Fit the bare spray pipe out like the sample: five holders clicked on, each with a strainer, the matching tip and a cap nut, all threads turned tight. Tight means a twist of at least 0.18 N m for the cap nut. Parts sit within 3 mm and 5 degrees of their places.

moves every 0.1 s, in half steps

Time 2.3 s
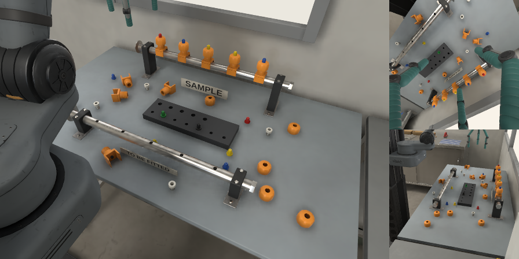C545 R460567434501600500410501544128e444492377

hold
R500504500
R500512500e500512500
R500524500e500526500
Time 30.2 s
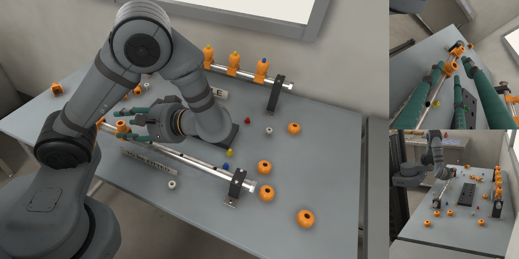C545 R452622381419541541463409519054e481543348

R493430517500498490500
R483432537499496480500
R474448557497492470500
R471472571496490462500
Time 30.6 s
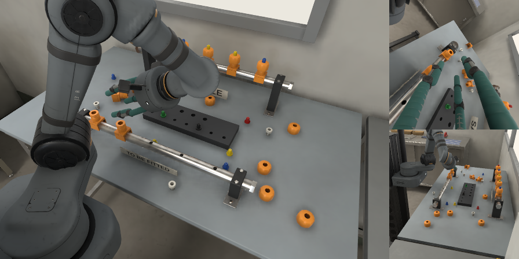C545 R448609391427557537446418519054e461532350

R468490580496488458500
R468500582496488458500
R468502582496486458500
R470504583493486457500
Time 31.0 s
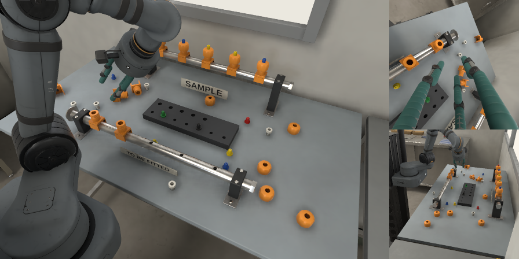C545 R441609408445580526421441515054e440529354

R470504583493486457500
R470502582493484457500
R470504582491484457500
R468504584490484459500
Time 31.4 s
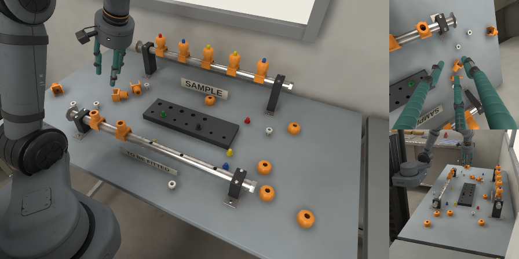C545 R435610426471595513405470507054e430531363

R470516580490482461500
R475534575488484463500
R479550562490486471500
R485564547493490479500
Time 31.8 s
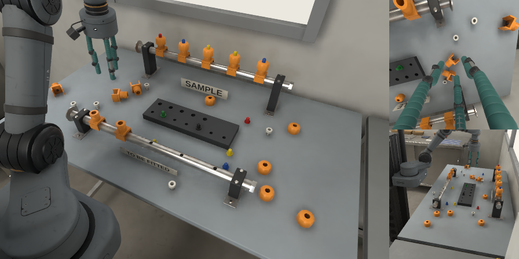C545 R430618441494600501400494497054e423540381

R492564530498494486500
R496554515501496492500e481524519
R499538504e487514508
R500522500e494506503
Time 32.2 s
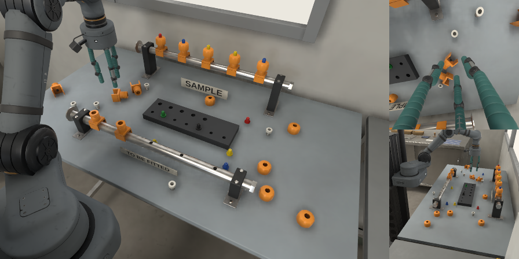C545 R428628444500600500400500495054e420545386

R502510500500500500500
hold
hold
hold
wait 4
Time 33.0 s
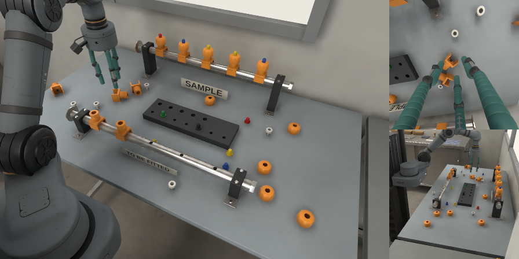C545 R429629444500600500400500494054e419546386

R500506500
R500514498
R497526494
R497534492
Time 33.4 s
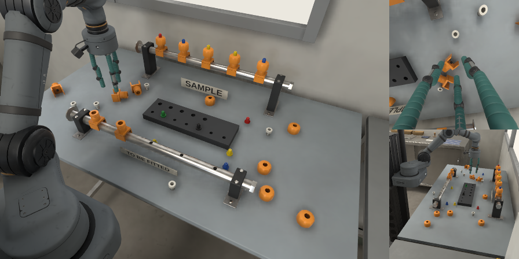C545 R428633443500600500400500494054e419546387

R497538492
R499536496
R500530498500498500500
R500524498500498500485
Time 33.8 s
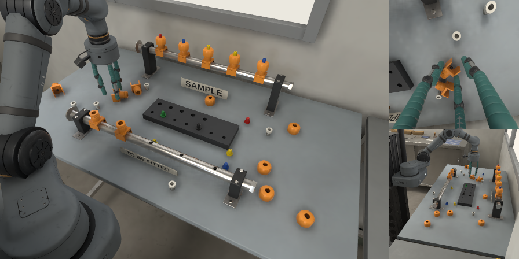C545 R428640442500600500400500493054e418548387

R500514500
R500506500
R500502500
hold
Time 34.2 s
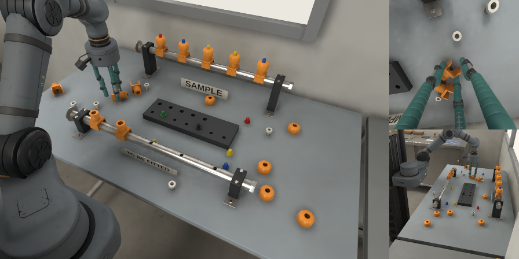C545 R428642442500600500400500493044e418548388

hold
hold
R500502500500500500506
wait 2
R500494500
R504488497
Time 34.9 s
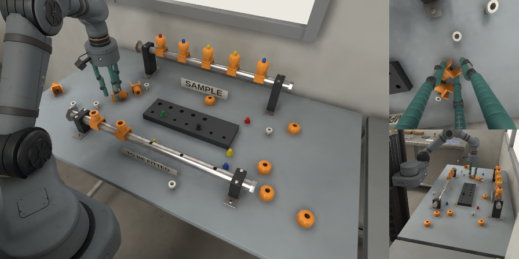C545 R428641442500600500400500493043e418548387

R513488494
R523494490
R521504491
R513512494
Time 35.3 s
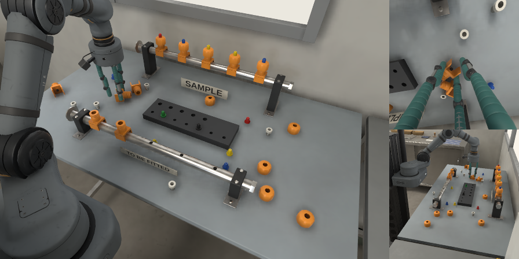C545 R432641440499600500400499494043e420547386

R506512497
hold
R500502500
hold
hold
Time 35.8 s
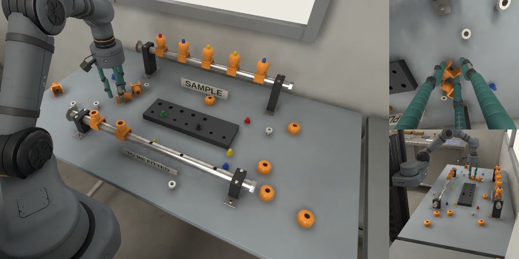C545 R433642440500600500400500493043e421547386

R500502500500500500511
hold
hold
hold
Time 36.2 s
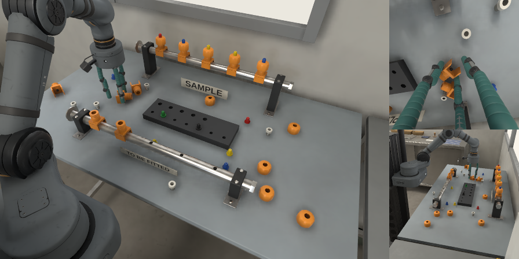C545 R433642440500600500400500493055e421547386

R500494500
R500484500
R500468500500498500500
R502450500501492504500
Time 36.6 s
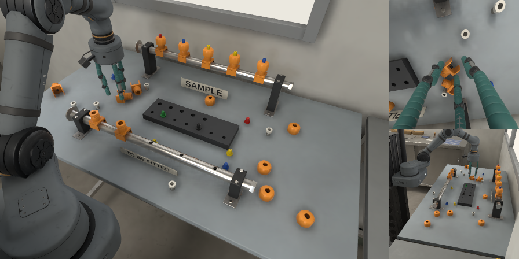C545 R432637440499600500400499492055e421546385

R510446500502476512500
R520460501501454520500
R527478504505436530500
R531492505509426535500
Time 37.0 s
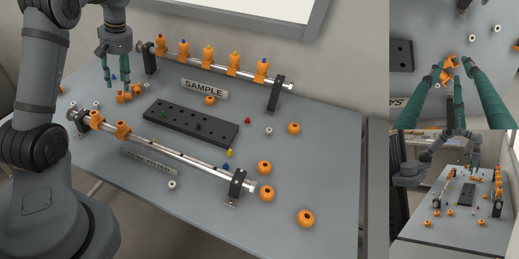C545 R437629440482598499412484455054e430543385

R533498503516424536500
R531500501520428535500
R525500502519440531500
R518500501518454524500e549524515
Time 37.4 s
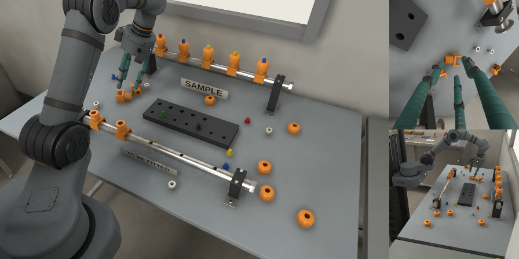C545 R443629441459591497450475417054e448547390

R512500500513470516500
R504498499507486507500
R504500501504494501500
hold
